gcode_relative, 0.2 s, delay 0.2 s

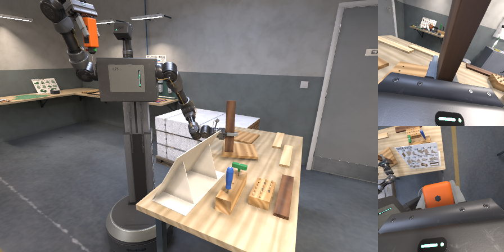R 540 -36 734, 20 38 -90, 88 -47 0, 42. L 156 709 158, 26 97 0, 96 -26 3, 17. Base. Camera 1470 292 636, -95 7 -30, 7 100 1

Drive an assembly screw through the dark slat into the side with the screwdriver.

T1 G91 G1 X0.0 Y0.0 Z0.0 A0.0 B0.0 C0.0 S31.8
T2 G91 G1 X0.4 Y0.1 Z-3.8 A-0.2 B0.4 C0.2 S0.4
